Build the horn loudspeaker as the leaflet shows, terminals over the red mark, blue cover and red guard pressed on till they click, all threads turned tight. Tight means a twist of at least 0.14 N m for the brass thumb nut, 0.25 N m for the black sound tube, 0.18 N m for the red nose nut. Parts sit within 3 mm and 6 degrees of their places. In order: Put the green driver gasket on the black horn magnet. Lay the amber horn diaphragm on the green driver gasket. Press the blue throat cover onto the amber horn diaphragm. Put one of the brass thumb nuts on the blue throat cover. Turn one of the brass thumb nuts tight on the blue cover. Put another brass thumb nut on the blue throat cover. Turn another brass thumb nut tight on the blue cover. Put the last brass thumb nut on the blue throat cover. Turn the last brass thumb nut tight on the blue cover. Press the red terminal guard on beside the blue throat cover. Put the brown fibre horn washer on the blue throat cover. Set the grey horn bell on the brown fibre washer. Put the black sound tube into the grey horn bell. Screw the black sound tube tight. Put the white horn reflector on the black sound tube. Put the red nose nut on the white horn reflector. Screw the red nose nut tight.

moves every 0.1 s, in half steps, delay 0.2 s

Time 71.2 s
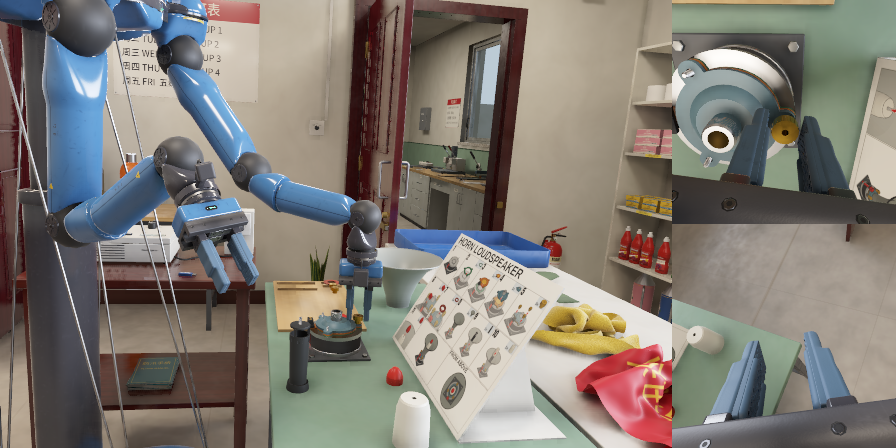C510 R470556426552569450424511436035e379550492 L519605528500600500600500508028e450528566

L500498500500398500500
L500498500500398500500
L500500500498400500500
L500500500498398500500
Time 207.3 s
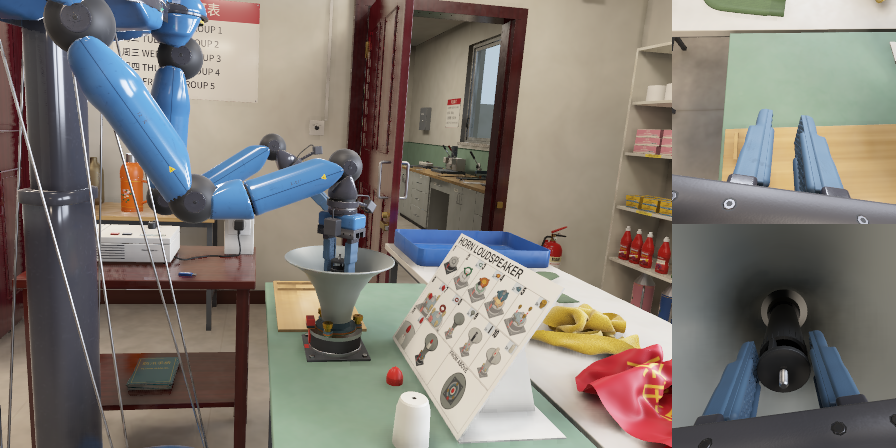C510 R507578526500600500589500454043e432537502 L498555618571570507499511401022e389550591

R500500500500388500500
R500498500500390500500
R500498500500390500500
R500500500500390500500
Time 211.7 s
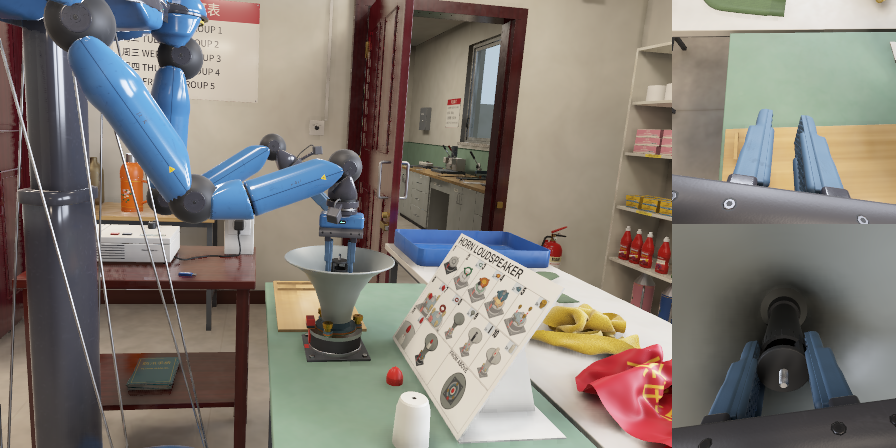C510 R506578526500600500401500512037e432537502 L498555619571570507499510401022e389550591

R498500500500610500500
R498500498500610500500
R498500498500610500500
R498500500500610500500
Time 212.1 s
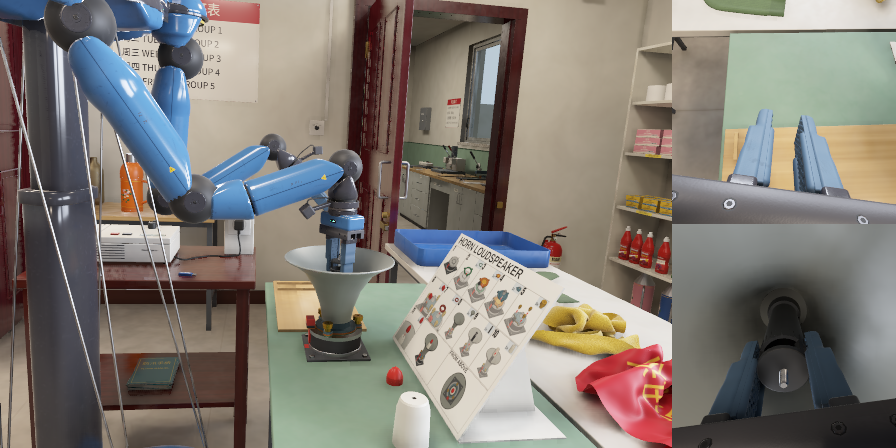C510 R507578526500600500443500582037e432537502 L498555618571570507499511401022e389550591

R498500500500610500500
R498500500500610500500
R498500500500610500500
R498500500500610500500
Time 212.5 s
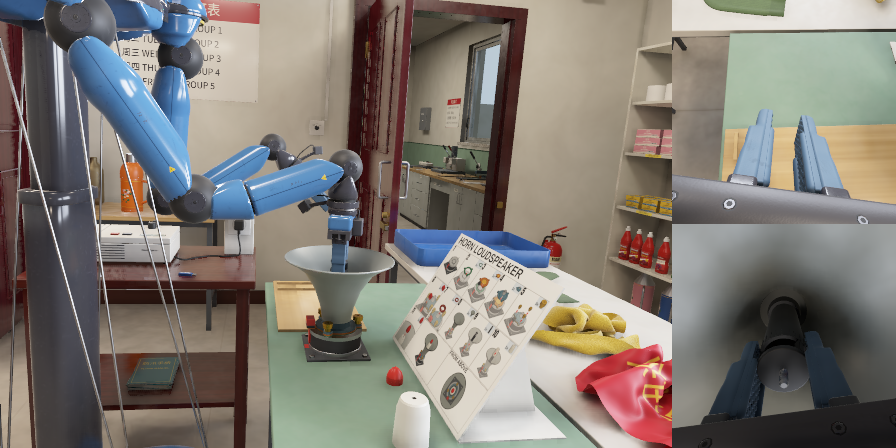C510 R507578526500600500522500598037e433537502 L498555618571570507499511401022e389550591

R498500500500610500500
R498500500500610500500
R500500500500612500500
R500500500500610500500
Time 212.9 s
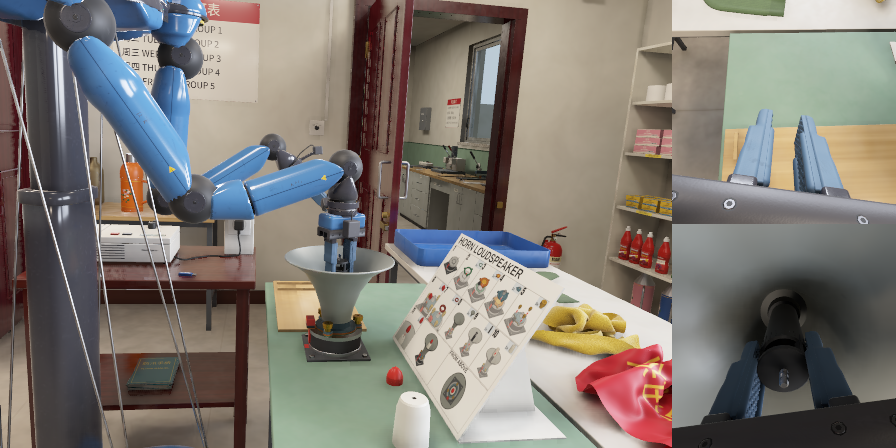C510 R506578526500600500587500549037e432537502 L498555618571570507499511401022e389550591

R500500500500610498500
R500500500500610500500
R500500500500610500500
R500500500500604500506
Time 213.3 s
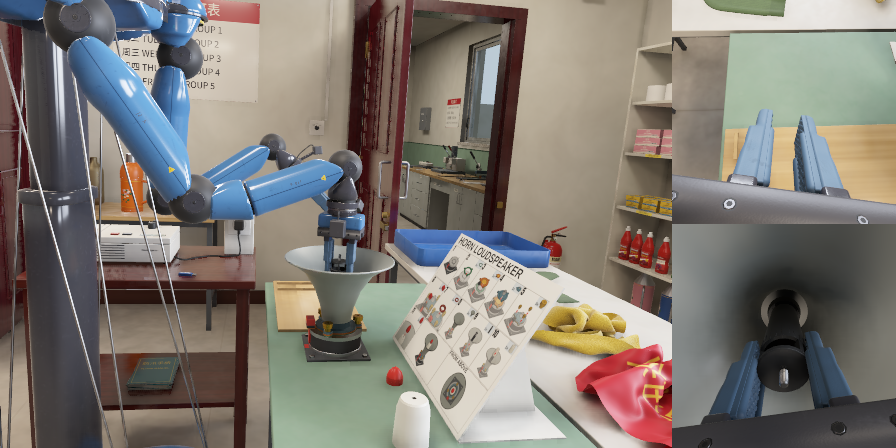C510 R506578526500600500595500468037e432537502 L498555618571570507499511401022e389550591

R500500500500564500500
R500498500500522500500
hold
hold
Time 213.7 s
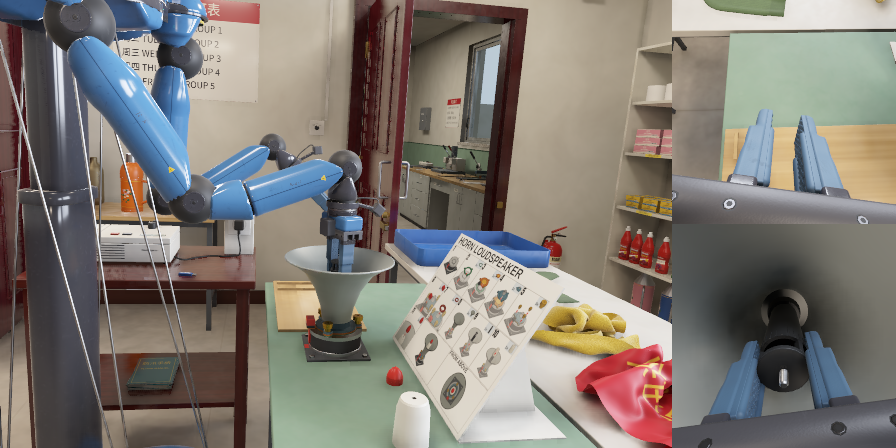C510 R506578526500600500552500414043e432537502 L498555618571570507499511401022e389550591

R500500500
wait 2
R500500500500454500500
R500500500500408500500
R500500500500390500500
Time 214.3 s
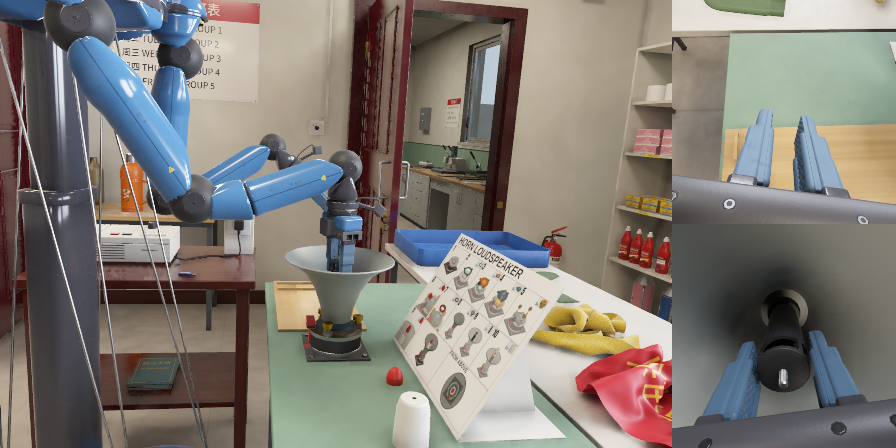C510 R506578526500600500551500414043e432537502 L498555618571570507499511401022e389550591

R500498500500390500500
R500498500500390500500
R498500500500390500500
R498500500500390500500
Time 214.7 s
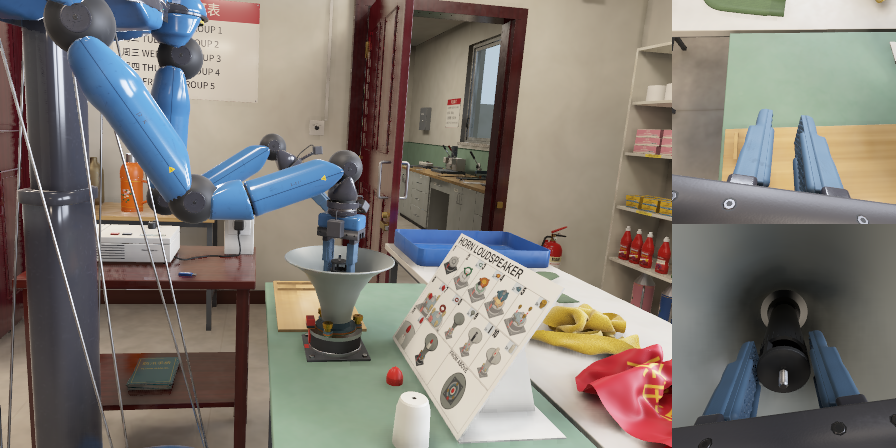C510 R506578526500600500596500473043e432537502 L498555618571570507499511401022e389550591

R500500500500390500500
R500500500500390500500
R500500500500390500500
R500498500500390500500
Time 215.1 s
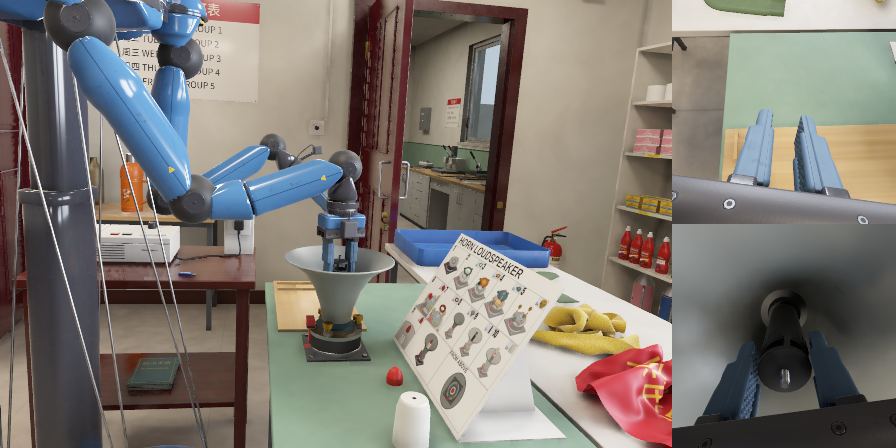C510 R506578526500600500584500554043e432537502 L498555618571570507499511401022e389550591

R500498500500390500500
R500500500500390500500
R500500500500390500500
R498500500500390500500
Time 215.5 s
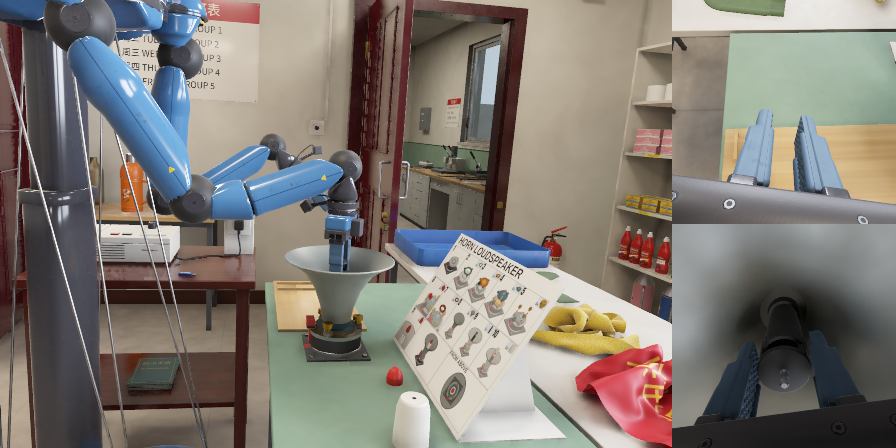C510 R506578526500600500517500599043e432537502 L498555618571570507499511401022e389550591

R498498500500390500500
R500500500500390500500
R500500500500390500500
R500500500500390500500
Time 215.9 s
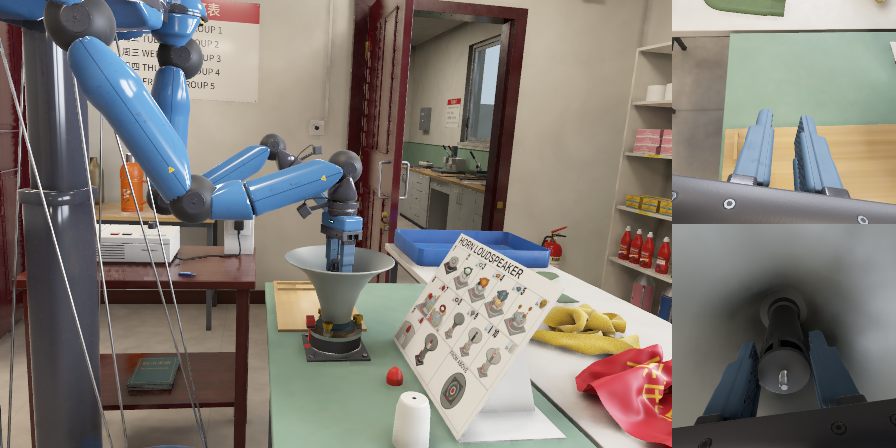C510 R506578526500600500438500578043e432537502 L498555618571570507499511401022e389550591

R500498500500390500500
R500498500500390500500
R500500500500390498500
R500500500500390498500
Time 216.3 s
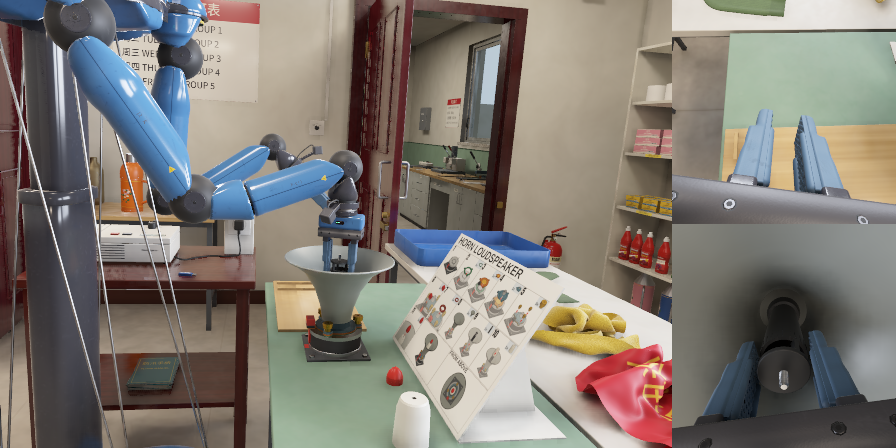C510 R506578526499600500400499496043e433537502 L498555618571570507499511401022e389550591

R500500500500390500500
R500498500498390500500
R500498500500390500500
R498500500500390500500
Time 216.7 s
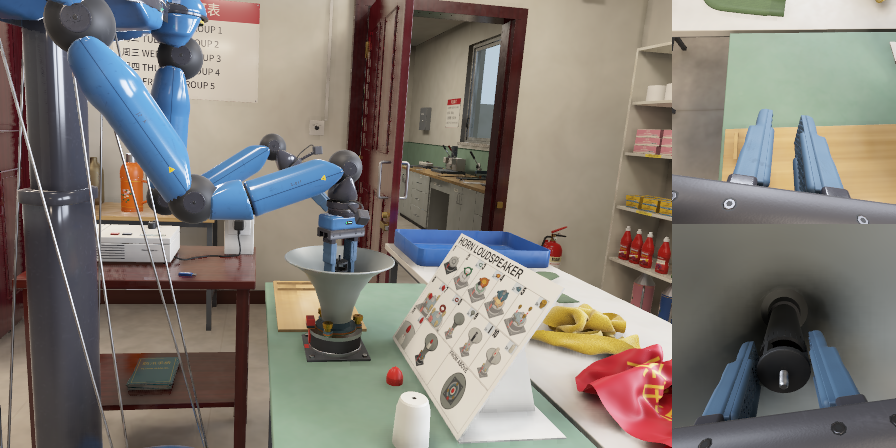C510 R506578526500600500428500430043e432537502 L498555618571570507499511401022e389550591

R500500500500398500500
R500500500500436500500
R500500500500478500500
hold
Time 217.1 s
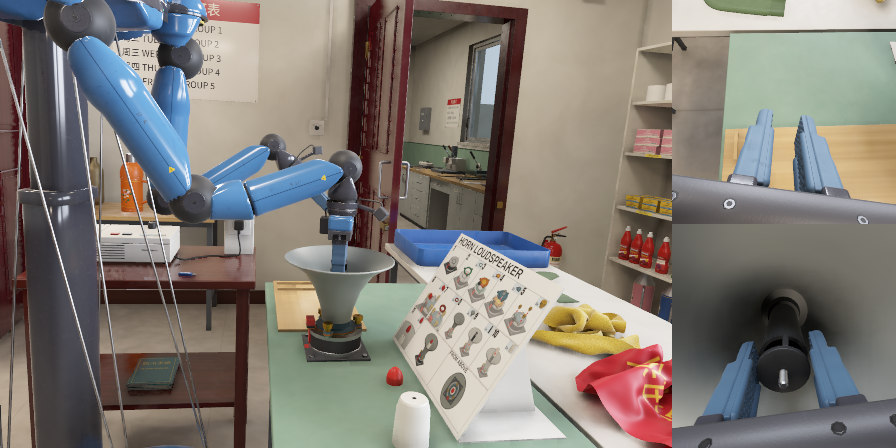C510 R506578526500600500502500400043e432537502 L498555618571570507499511401022e389550591

R500498500500500500492
hold
hold
hold
